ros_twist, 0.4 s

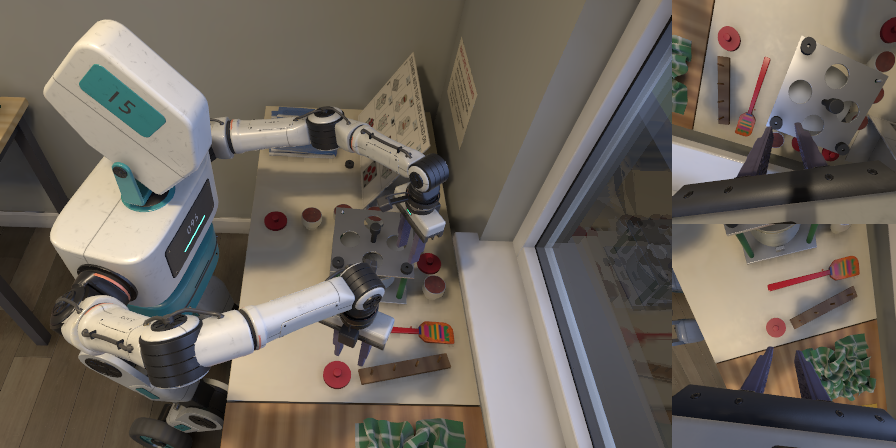R 520 -121 193, 0 0 -100, 98 -17 0, 40. L 589 161 200, 0 1 -100, -66 75 0, 40. Base. Camera 558 -571 1172, -12 61 -78, 97 25 5

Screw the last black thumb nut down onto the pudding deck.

right_twist: {linear: {x: 0.000, y: 0.000, z: 0.000}, angular: {x: 0.00, y: 0.00, z: 0.00}}
right_gripper: {position: 0.040}
left_twist: {linear: {x: -0.115, y: 0.213, z: -0.019}, angular: {x: -0.01, y: 0.01, z: 0.95}}
left_gripper: {position: 0.044}
cmd_vel: {linear: {x: 0.000, y: 0.000}, angular: {z: 0.000}}
